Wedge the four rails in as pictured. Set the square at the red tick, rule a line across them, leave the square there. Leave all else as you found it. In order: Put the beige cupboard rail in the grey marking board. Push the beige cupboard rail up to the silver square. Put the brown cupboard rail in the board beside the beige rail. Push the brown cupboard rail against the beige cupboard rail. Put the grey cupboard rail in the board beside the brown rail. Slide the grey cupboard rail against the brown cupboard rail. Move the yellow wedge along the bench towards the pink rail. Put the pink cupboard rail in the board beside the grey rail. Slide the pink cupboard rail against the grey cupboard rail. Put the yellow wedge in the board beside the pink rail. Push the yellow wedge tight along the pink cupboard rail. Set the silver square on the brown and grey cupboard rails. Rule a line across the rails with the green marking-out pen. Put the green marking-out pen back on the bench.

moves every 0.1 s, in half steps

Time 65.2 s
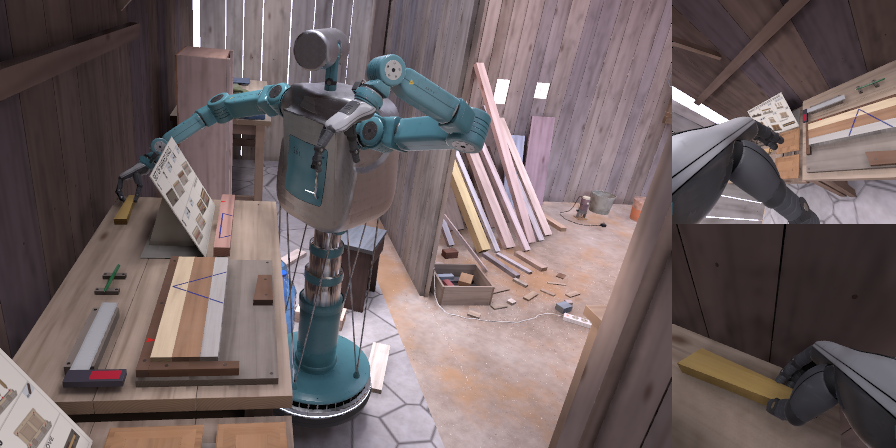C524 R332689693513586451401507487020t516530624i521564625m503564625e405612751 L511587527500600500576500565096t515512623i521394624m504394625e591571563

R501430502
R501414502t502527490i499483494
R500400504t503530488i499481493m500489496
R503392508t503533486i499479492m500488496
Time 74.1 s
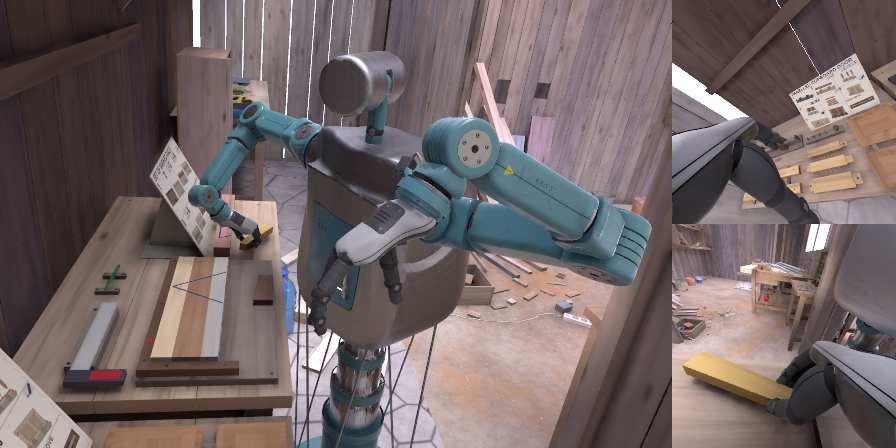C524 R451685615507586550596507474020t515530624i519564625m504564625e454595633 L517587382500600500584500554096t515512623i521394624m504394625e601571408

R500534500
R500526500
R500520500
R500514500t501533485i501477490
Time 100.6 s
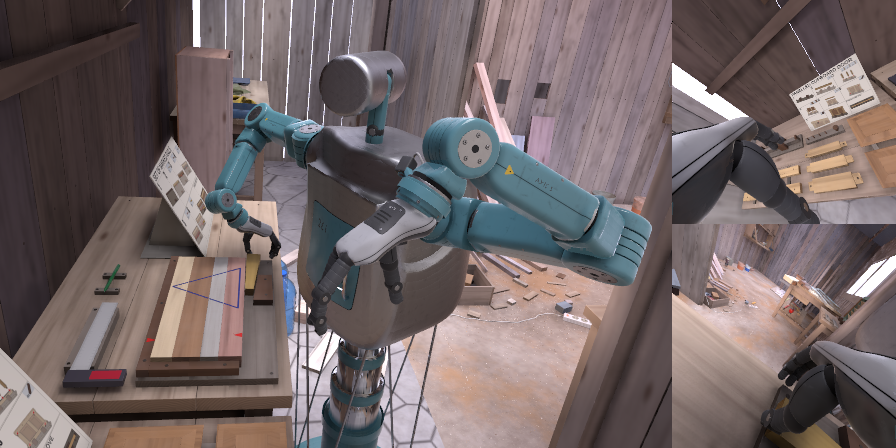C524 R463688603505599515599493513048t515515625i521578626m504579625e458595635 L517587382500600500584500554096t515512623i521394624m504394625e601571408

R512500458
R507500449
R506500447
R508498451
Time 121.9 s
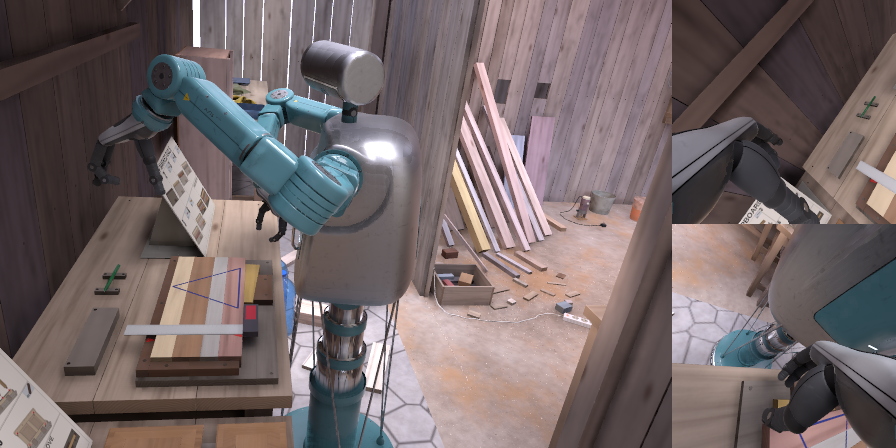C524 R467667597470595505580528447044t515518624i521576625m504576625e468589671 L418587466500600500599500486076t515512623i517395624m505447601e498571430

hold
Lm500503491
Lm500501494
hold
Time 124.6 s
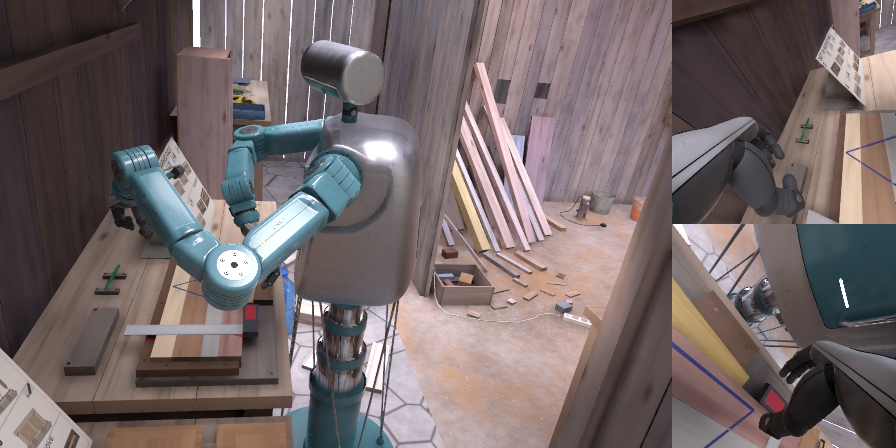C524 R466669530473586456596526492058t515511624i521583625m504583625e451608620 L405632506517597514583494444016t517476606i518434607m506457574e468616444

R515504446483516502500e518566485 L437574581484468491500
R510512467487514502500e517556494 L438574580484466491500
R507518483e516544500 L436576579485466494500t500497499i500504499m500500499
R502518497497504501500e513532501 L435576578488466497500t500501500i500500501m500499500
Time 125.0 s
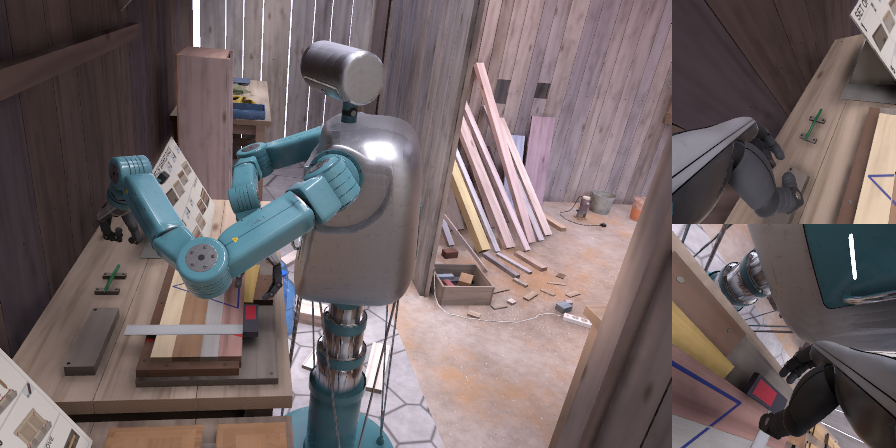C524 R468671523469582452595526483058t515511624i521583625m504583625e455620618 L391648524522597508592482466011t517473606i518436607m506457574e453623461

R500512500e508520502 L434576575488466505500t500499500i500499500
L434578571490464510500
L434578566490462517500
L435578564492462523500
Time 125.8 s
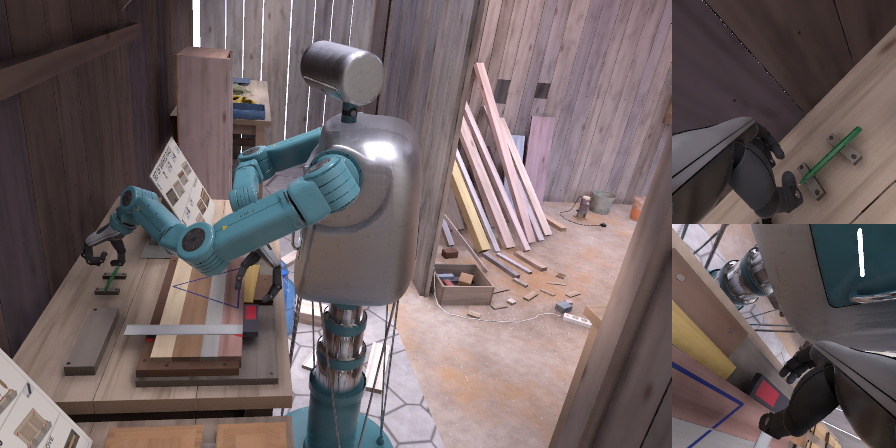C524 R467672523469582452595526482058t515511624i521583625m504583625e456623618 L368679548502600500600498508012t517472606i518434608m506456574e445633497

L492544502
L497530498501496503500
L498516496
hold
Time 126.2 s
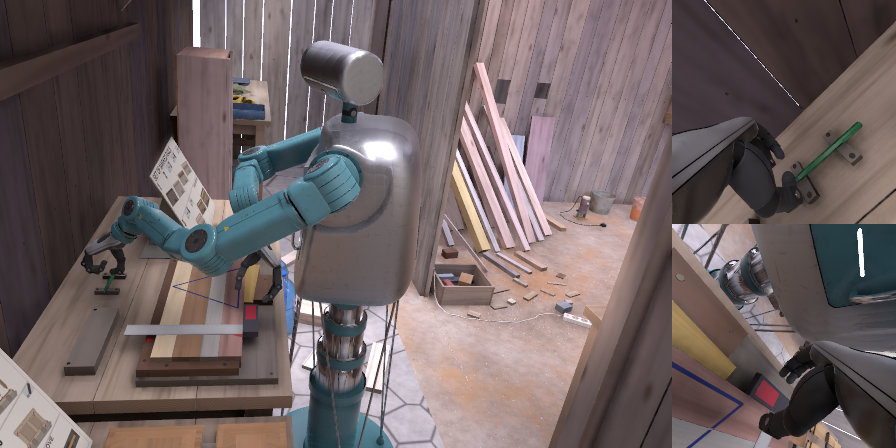C524 R467672523469582452595526482058t515511624i521583625m504583625e456623618 L367685548500600500599500510012t517472606i518434608m506456574e446634500

hold
L500500500
hold
L500506500
L500514500
L502526501
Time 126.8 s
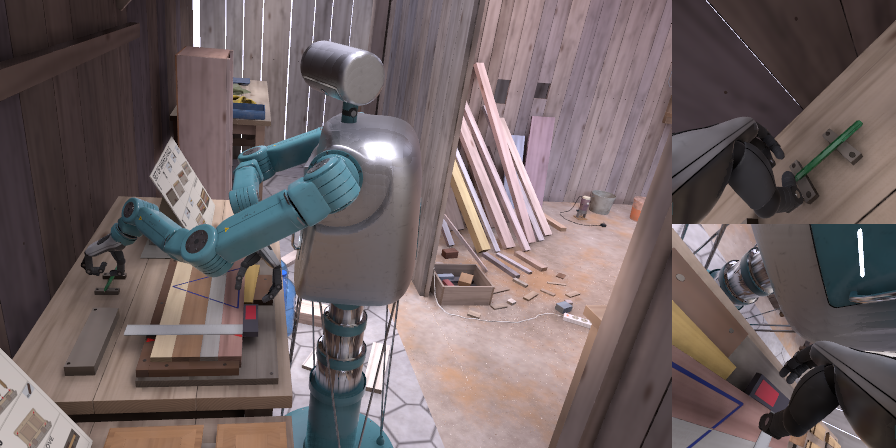C524 R467672523469582452595526482058t515511624i521583625m504583625e456623618 L367686548500600500599500510012t517472606i518434608m506456575e446635500

L502536501
L500538500
L500534500
L499524502
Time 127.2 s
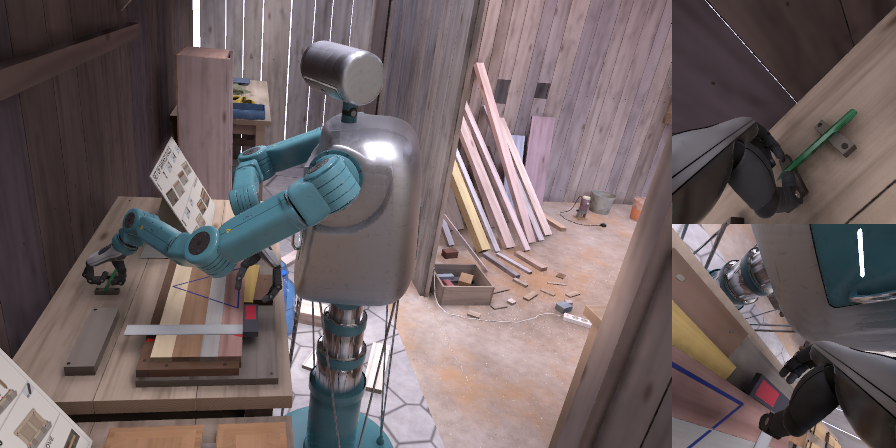C524 R467672523469582452595526482058t515511624i521583625m504583625e456623618 L367694548500600500599500510012t517472606i518434608m506456575e447637503

L499514502
L500508500
hold
hold
Li500501500
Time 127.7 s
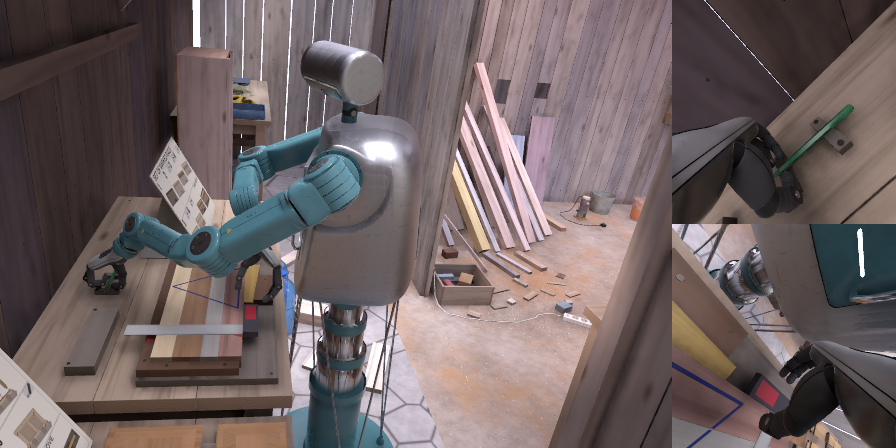C524 R467672523469582452595526482058t515511624i521583625m504583625e456623618 L367696548500600500599500510012t517472606i518434607m506456574e448637504

hold
Lt500496500i500504500
Li500504500
Li500504500
Lt501497500i501504500
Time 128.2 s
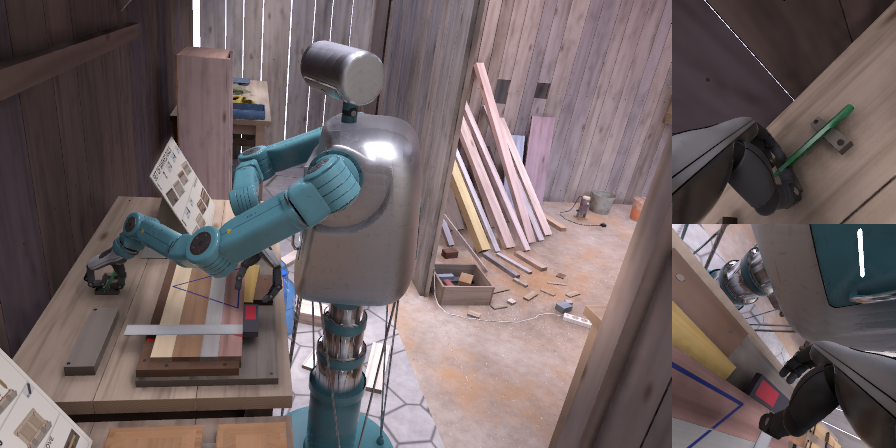C524 R467672523469582452595526482058t515511624i521583625m504583625e456623618 L367696548500600500599500510007t517468606i518438607m506456574e448637504

Li500504500
Li500504500
Lt500498500i500504500
Lt500497500i501504500
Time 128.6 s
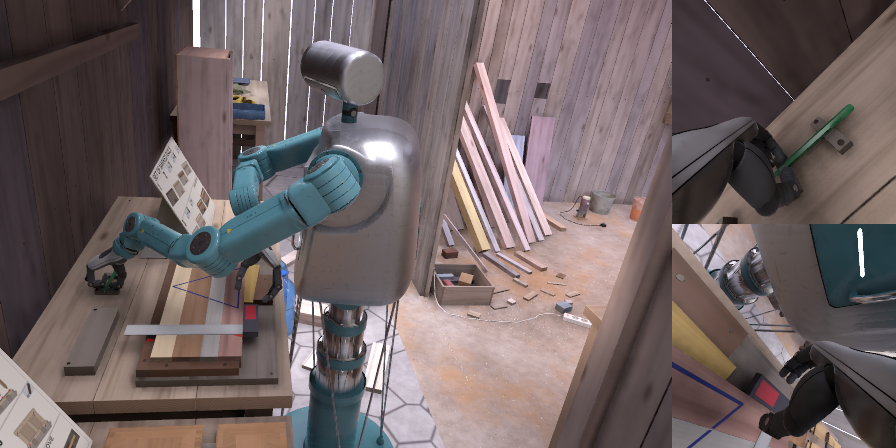C524 R467672523469582452595526482058t515511624i521583625m504583625e456623618 L367696548500600500599500510002t518466606i518442607m506456574e448637504

L500502500i501504500
Lt500497500i501504500
Lt500501500i499500500
Lt500498498i500502498m500500498
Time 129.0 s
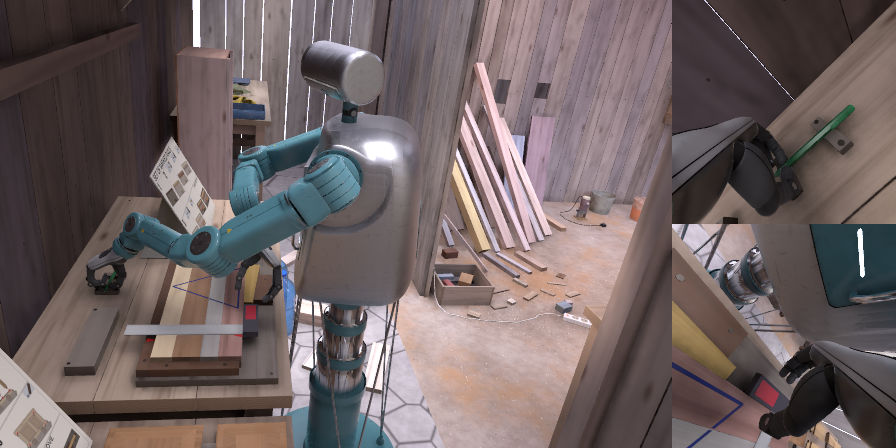C524 R467672523469582452595526482058t515511624i521583625m504583625e456623618 L367696548500600500599500510000t518465606i519444608m506456574e448637504

Lm500500497
Lt500497499i500503499
L500500500m500500497
Lm500500497
hold
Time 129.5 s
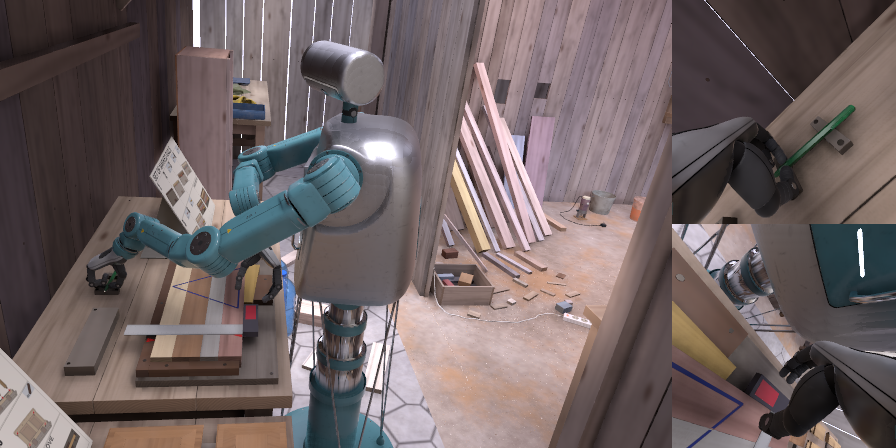C524 R467672523469582452595526482058t515511624i521583625m504583625e456623618 L367696548500600500599500510000t518464606i519444607m506456570e448637504

R500504500 L500500500
R499510502e506512501 L500498500t500497499m500501500
R497518501e512524500 L500494500i501503499
R498528499e519536499 L500486500m500500501
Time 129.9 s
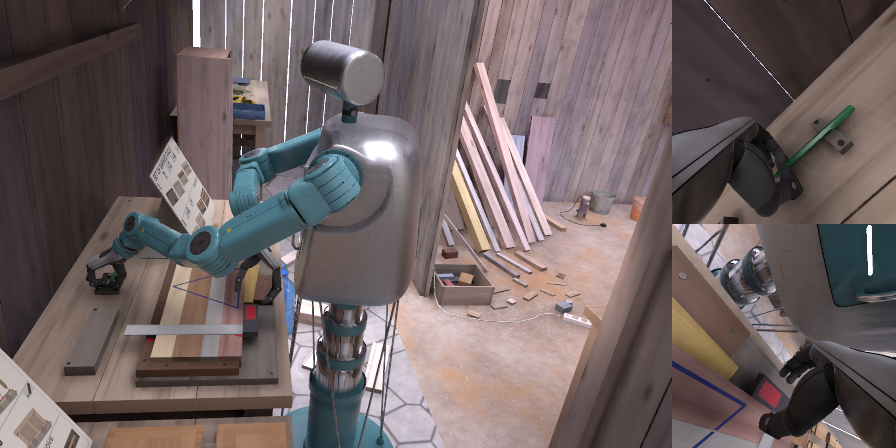C524 R467674523469582452595526482058t515511624i521583625m504583625e457625618 L367695548500600500599500510000t518464606i519445607m506456569e448637503

R498536499e524544498 L500476500t501497498i501504498m500500501
R496536500e523542500 L500462500t501496498
R493530500e514526499 L501452498t501495498i501505498
R488518500e506510497 L505446496503500502500m500500499
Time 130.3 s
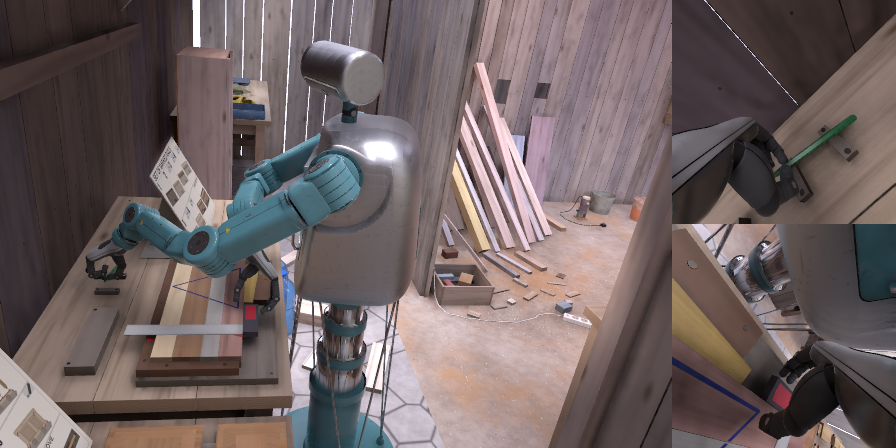C524 R466682523469582452595526482058t515511624i521583625m504583625e461633618 L368688548500600500599500510000t518464606i519445607m506457570e447636501

R488506497 L512444491505500507500t501494497i501506497
R490502497 L524452482511500513500t500493497i500507496
R492500498 L536462470517500519500m500500499
L548474461523500527500t501492496i501508495
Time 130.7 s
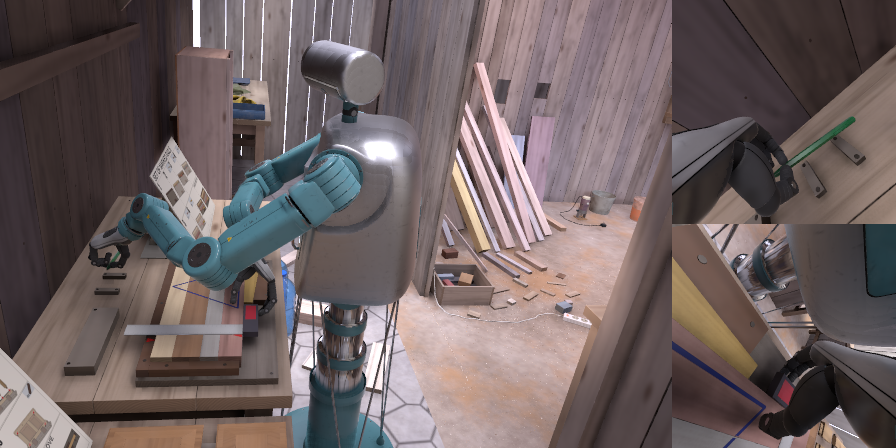C524 R465682523469582452595526483059t515511624i521584625m504586625e462633617 L372677545490599508599509511000t518463606i519445608m506456569e450638489

L558484455528502532500
Rm500496499 L563490451528504535500t501491495i502509494m500500499
L564492449528506535500
L563492451528508535500t501489495i502510494m500500499e598508406
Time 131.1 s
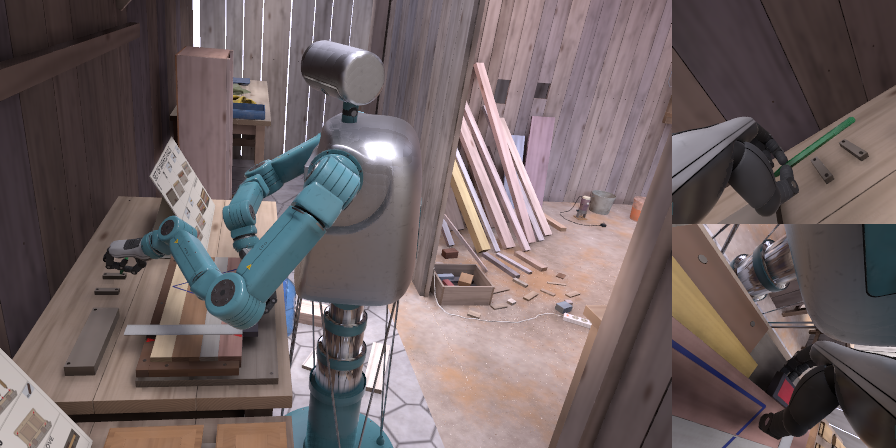C524 R464682523469582452595526483060t515510624i521584625m504586625e462633617 L384674535466590528594532513000t518463606i519446608m506456568e469646467

Ri500498501m500495500 L563492451529510530500
L563492451530508524500t501489494i502511493m500500499
Rm500494500 L562492453533506514500
Rm499494500 L562492453535504504500t501488493i501513492m500499499
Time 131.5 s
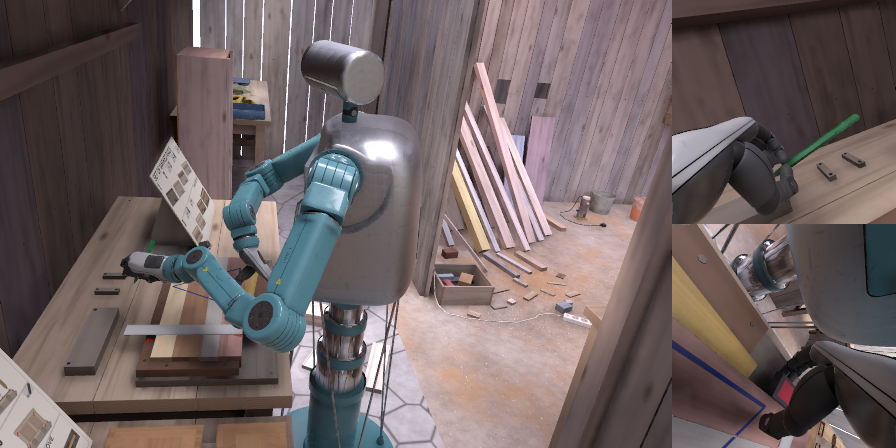C524 R465682523469582452595526483059t515510624i521584626m504585625e462633617 L397670526453574548588545516000t518463606i520445608m506456567e489644451

L560490452536502498500
Rm499494500 L558490451538498494500t502487492i502513491m500500499
L559490453541496493500e591484478
Ri500498499m500493499 L560490456542494494500t502486492i502514490m500500499e601494493
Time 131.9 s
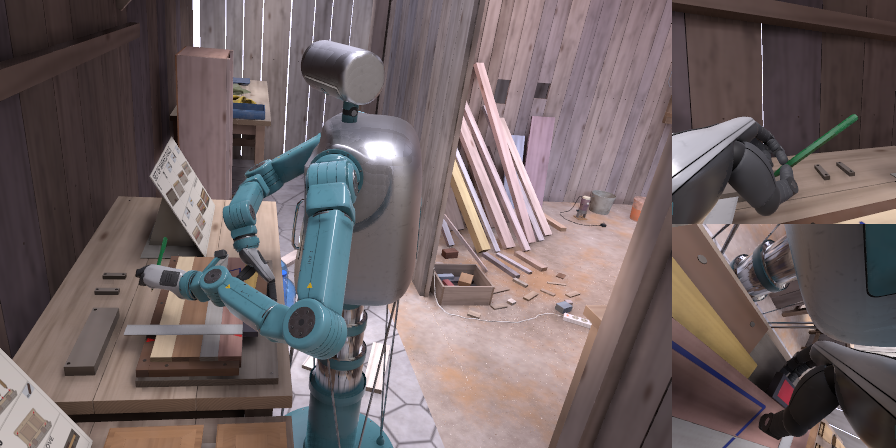C524 R465682523469582452595526483059t515510624i521584626m504585626e462633617 L411667516455559567589536528000t518463606i519446608m506456566e508640444

L561490454542494494500e610502513
L564492454540496495500t502485490i503515489m500499499
L570492455538500494500
L578494457536504493500t502484490i503516488m500500499
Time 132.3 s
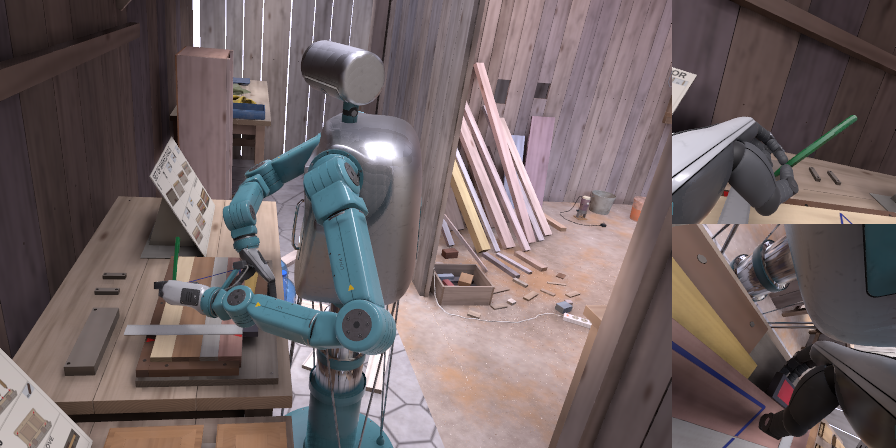C524 R465682523469582452595526483058t515510624i521583625m504584625e462633617 L425664507455539581590522539000t518463606i519446608m506455565e531639447

L583496460535510492500
Rm500493499 L588498463531516490500t502483489i503517487m500500499
L592498465528518488500
L591502469526518487500t503482488m500500499
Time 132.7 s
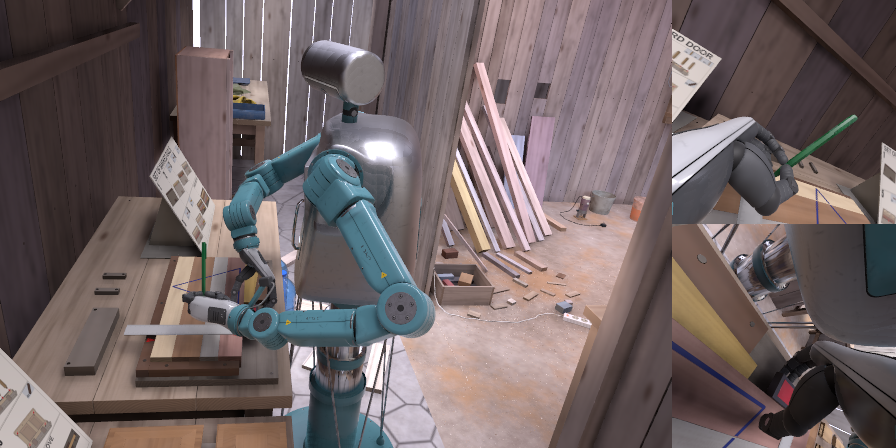C524 R465682523469582452595526483058t515510624i521583625m504584625e462633617 L445662499466522591594507533000t518463606i519446608m506455564e548628449

R493500500 L583508476523518488500t503481488i504518486m500500499e537456500
L566516485518514489500e523474504
L550526494511510493500e513490505
Ri500499500 L533536503506506497500e504510509
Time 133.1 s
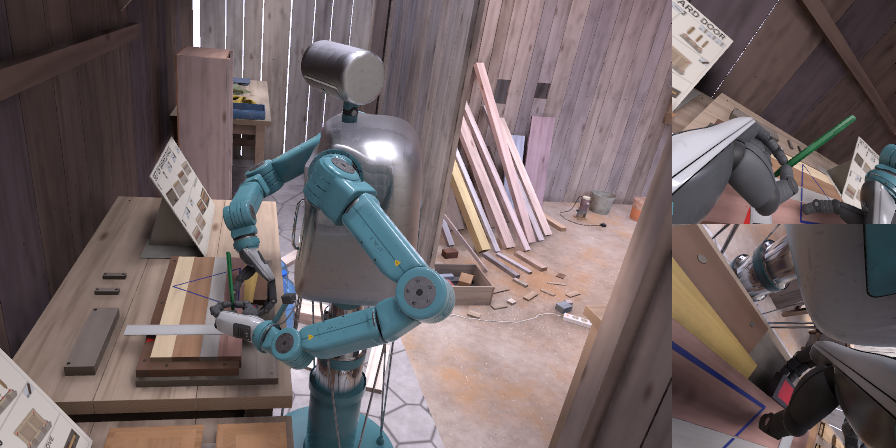C524 R465682523469582452595526483058t515510624i521583625m504584625e462633617 L460665496477512597597496524000t518463606i519446608m506455563e554622449

Ri500499500m500492499 L520540509504504498500e500520512
Ri500500501 L510536510
L507530508
L505520507
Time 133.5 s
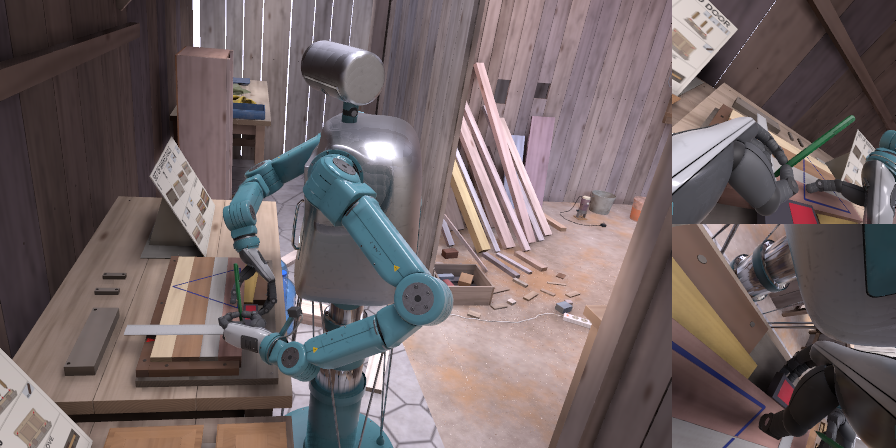C524 R465682523469582452595526483058t515510624i521584626m504584625e462633617 L464672498479511597597494522000t518463606i519446608m506455563e554626452

L502512504
hold
hold
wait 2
Ri500499499 L497504501
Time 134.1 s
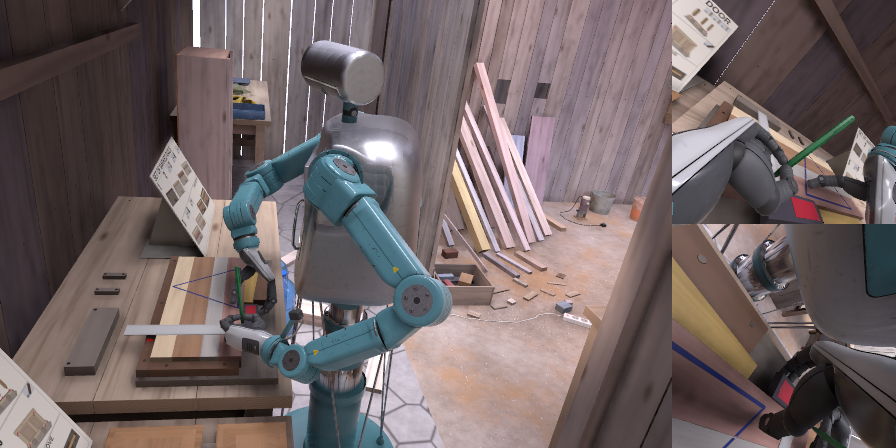C524 R465682523469582452595526483058t515510624i521584626m504584625e462633617 L464674499479511597597494522000t518463607i519446608m506455563e554626452

L496510502
L494516503
Rm500491499 L492518502
L495518501
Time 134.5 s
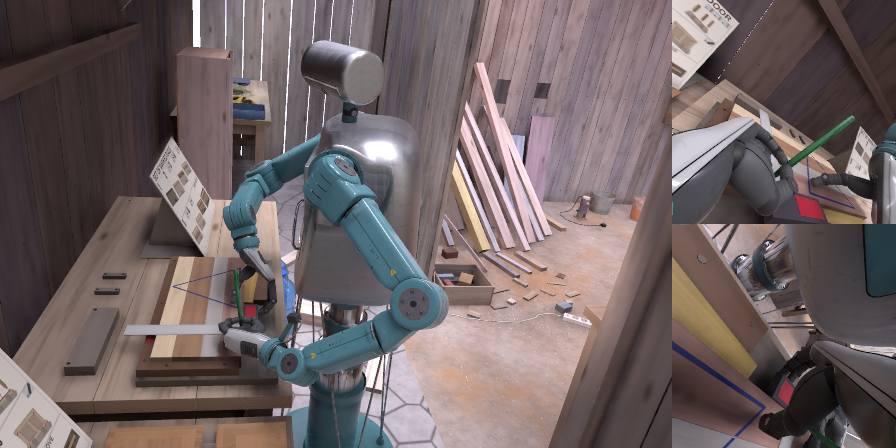C524 R465682523469582452595526483058t515510624i521583625m504584625e462633617 L463677499479511597597494522000t518463607i519446608m506455563e553629453

L497514501
L498510499
L498506499
hold
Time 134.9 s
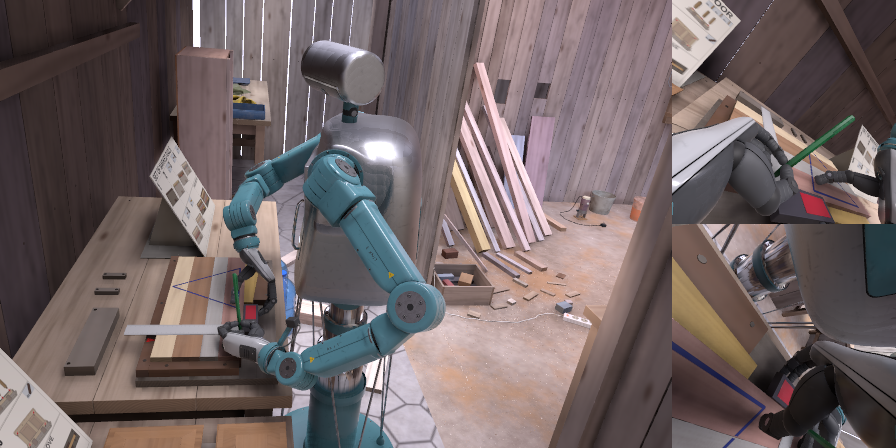C524 R465682523469582452595526483058t515510624i521583625m504584625e462633617 L463679499479511597597494522000t518463607i519446608m506455563e552630453

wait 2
L500502500
Ri499499500 L500504500
Ri499499501
hold
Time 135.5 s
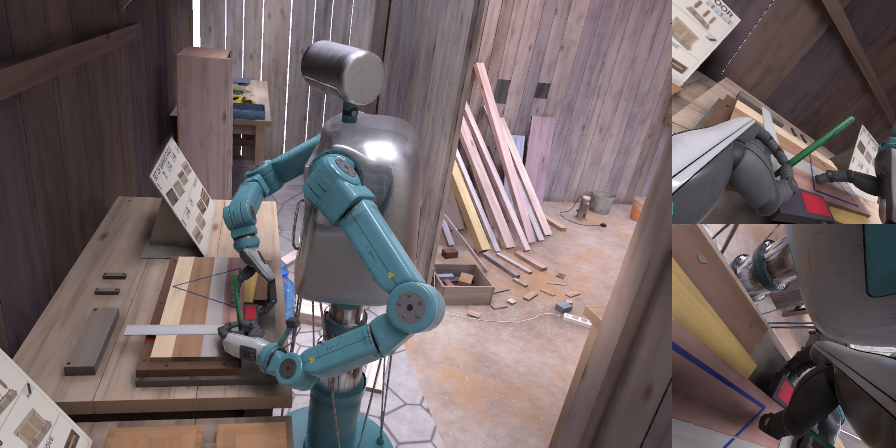C524 R465682523469582452595526483058t515510624i520583625m504584625e462633617 L463679499479511597597494522000t518463607i519446608m506455563e552631453

hold
Ri500499500m499491499 L497502501
hold
Ri501499500 L496502502
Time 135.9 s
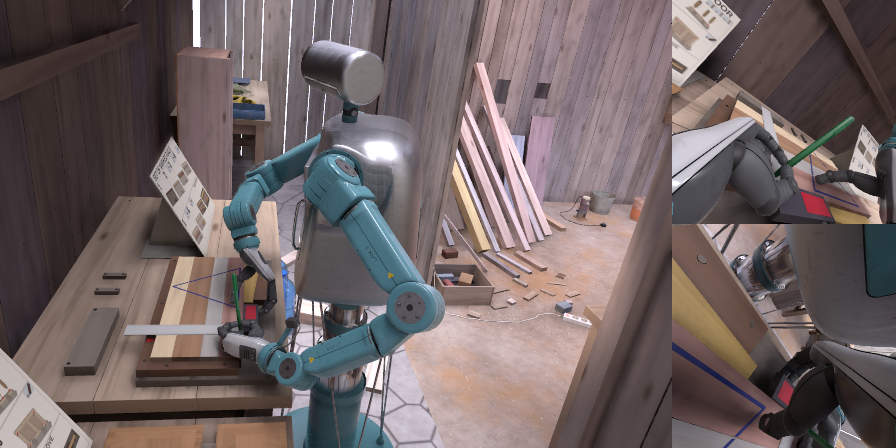C524 R465682523469582452595526483058t515510624i520583626m503583625e462633617 L463679499479511597597494522000t518463607i519446608m506455563e552631453

L495502504
Rm500491499 L491502504
L486502501
L482502499
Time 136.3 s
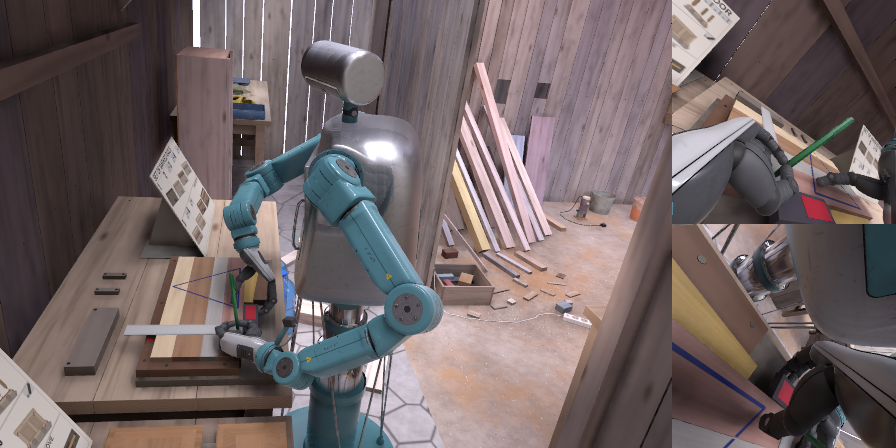C524 R465682523469582452595526483058t515510624i521583626m503583625e462633617 L461679500479511597597494522000t518463607i519446608m506455563e551631453

Ri500500499m501491499 L480502498
L480502498
L480502498
L480502498
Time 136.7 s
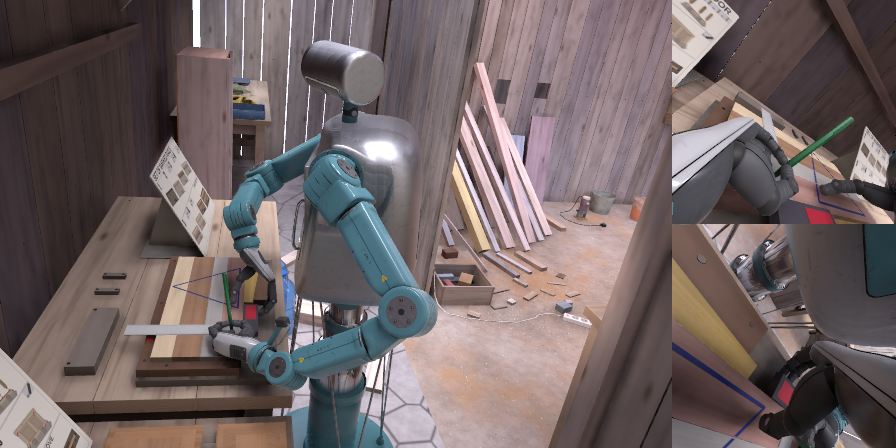C524 R465682523469582452595526483058t515510624i521583625m504583625e462633617 L457679499479511597597494522000t518463607i519446608m506455563e548633452

L479502497
L480502498
L480502498
L480502498
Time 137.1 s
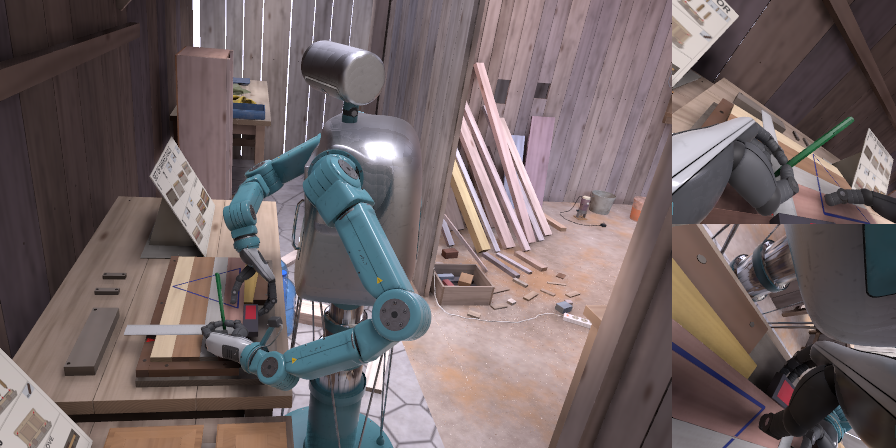C524 R465682523469582452595526483058t515510624i521583625m504583625e462633617 L453679499479511597597494522000t518463607i519446608m506455563e545634451

L480502498
L480502498
Rm499491499 L480502498
L480502498
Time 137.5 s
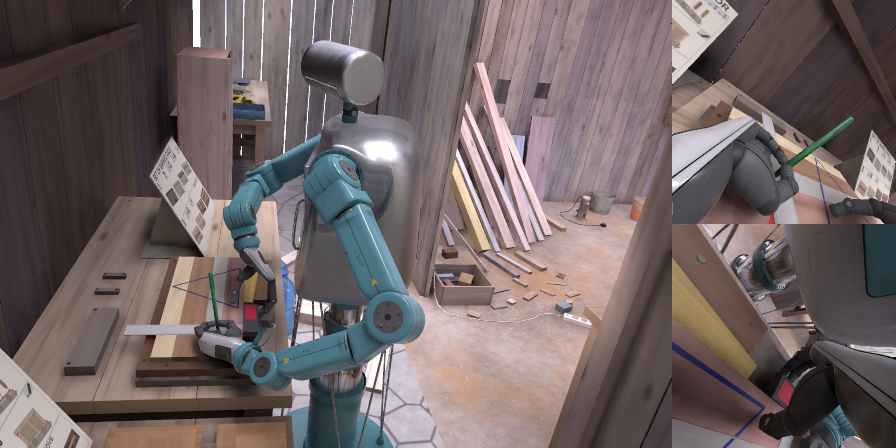C524 R465682523469582452595526483058t515510624i521583625m504583625e462633617 L450679498479511597597494522000t518463607i519446608m506455563e542635450

L480502498
L480502498
L480502498
L480502498
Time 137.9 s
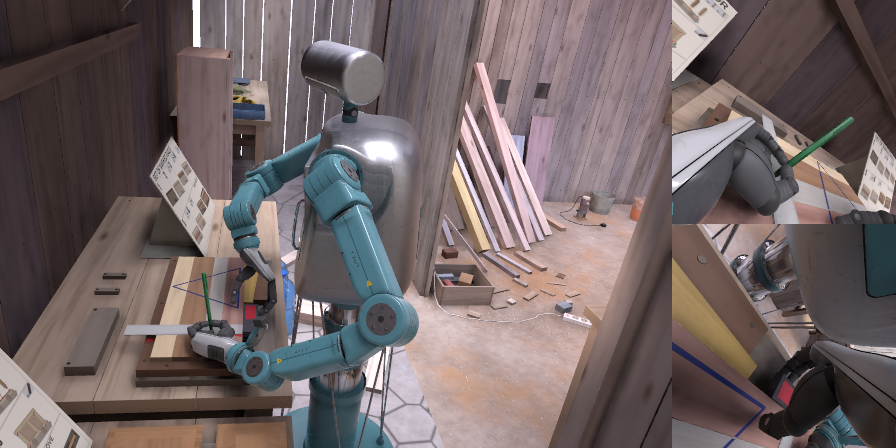C524 R465682523469582452595526483058t515510624i521583625m504583625e462633617 L446679498479511597597494522000t518463607i519446608m506455563e539636449

L480502498
L480502498
Rm500491498 L480502498
L480502498
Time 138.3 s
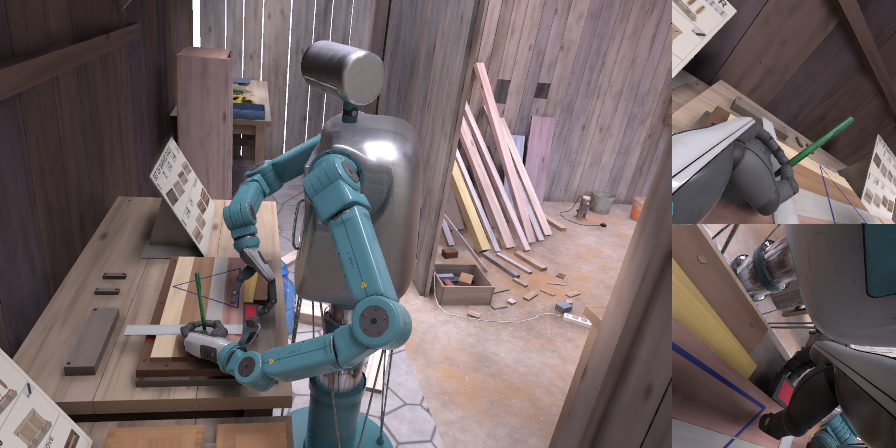C524 R465682523469582452595526483058t515510624i521583625m504583625e462633617 L442679497479511597597494522000t518463607i519446608m506455563e536637448

L480502498
L480502498
L482502499
L480502498
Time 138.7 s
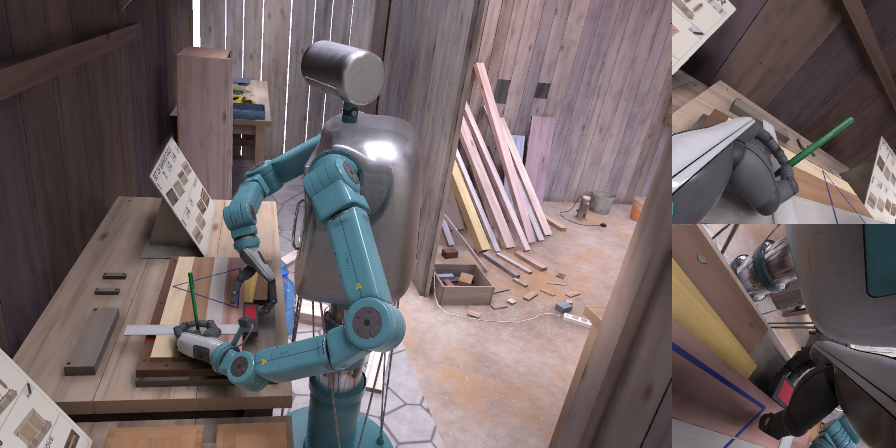C524 R465683523469582452595526483058t515510624i521583625m504583625e462633617 L439679497479511597597494522000t518463607i519446608m506455563e533638447

Rm501491499 L480502498t502481489m500500499
L480502498
L482502499
L482502499
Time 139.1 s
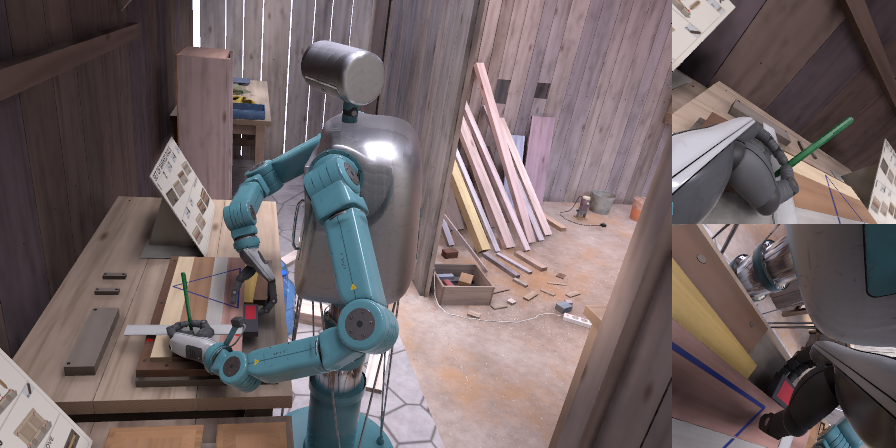C524 R465682523469582452595526483058t515510624i521583625m505583625e462633617 L435679496479511597597494522000t518463607i519446608m506455563e530639446

L480502498
L480502498
L480502498
L480502498
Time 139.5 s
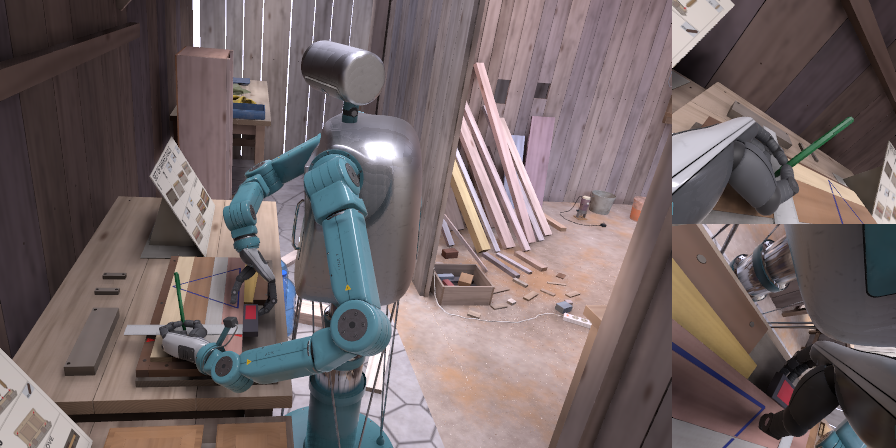C524 R465682523469582452595526483058t515510624i521583625m505583625e462633617 L431679496479511597597494522000t518463607i519446608m506455562e527639446

Rm499491499 L480502498
L480502498
L482502499
L482502499
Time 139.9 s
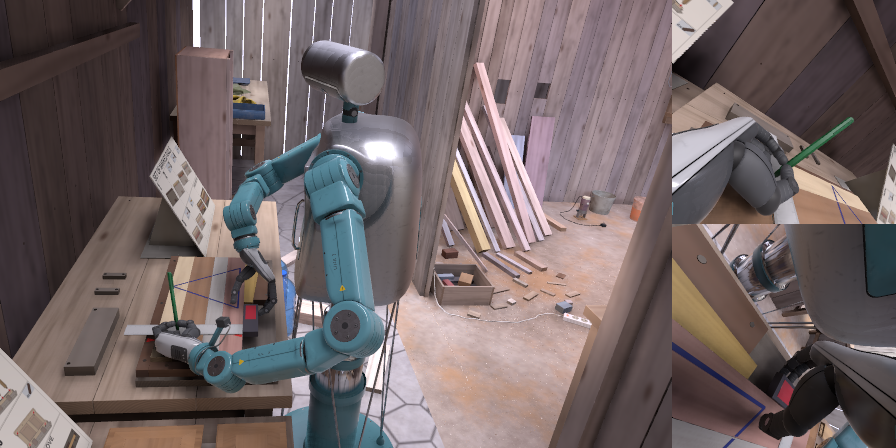C524 R465682523469582452595526483058t515510624i521583625m504583625e462633617 L428679495479511597597494522000t518463607i519446608m506455562e523640446

L480502498
L480502498
L480502498
L480502498
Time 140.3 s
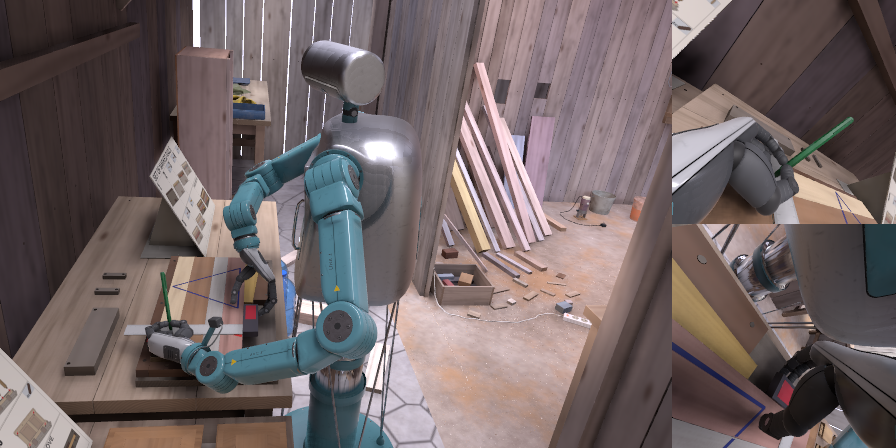C524 R465682523469582452595526483058t515510624i521583625m504583625e462633617 L424679495479511597597494522000t518463607i519446608m506455562e520641445

L480502498
L480502498
L480502498
L482502499
